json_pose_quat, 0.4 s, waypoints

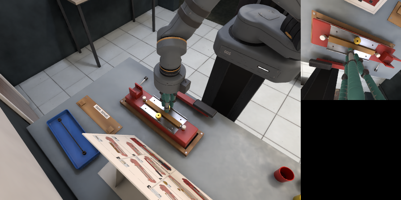R 398 -102 87, -1 0 -100, 89 -45 -1, 21. Base. Camera 724 129 665, -42 -42 -80, -68 74 -3
{"arm": {"position": [0.398, -0.102, 0.087], "rotation": [0.005, -0.852, -0.523, 0.003], "gripper": 0.021}, "base": [0.000, 0.000, 0.000]}

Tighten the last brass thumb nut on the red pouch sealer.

{"arm": {"rotation": [0.005, -0.971, -0.241, 0.002], "gripper": 0.012}}
